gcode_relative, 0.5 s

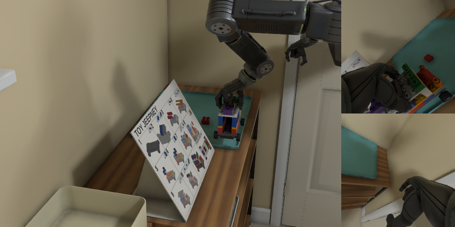R 451 -278 977, 0 0 -100, 99 -17 0, 40, tips 13 3 97, 13 75 98, 5 37 62, -8 34 55, -18 33 50. L 429 193 931, 1 0 -100, -86 -51 -1, 58, tips 12 -3 105, 20 -74 105, 5 -74 105, -8 -36 47, -18 -35 43. Base. Camera -464 1382 1570, 65 -64 -41, -71 -71 -1

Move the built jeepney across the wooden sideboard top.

T1 G91 G1 X0.0 Y0.4 Z0.1 A0.0 B0.0 C0.0 S40.2
T2 G91 G1 X-62.8 Y93.1 Z-6.6 A-0.2 B-0.1 C-0.8 S43.7
